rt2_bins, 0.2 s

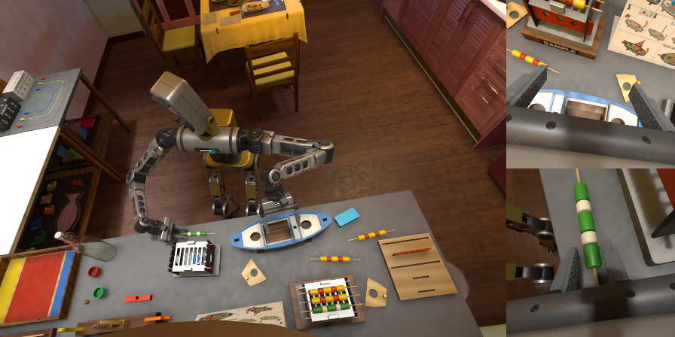R 431 -131 19, -9 70 -71, 99 13 0, 31. L 426 378 285, 64 24 -73, 34 -94 0, 110. Base. Camera 725 452 1226, -49 -20 -85, -15 98 -15

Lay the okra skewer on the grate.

0 128 129 128 129 128 129 182 128 128 128 128 128 128 0 128 128 128
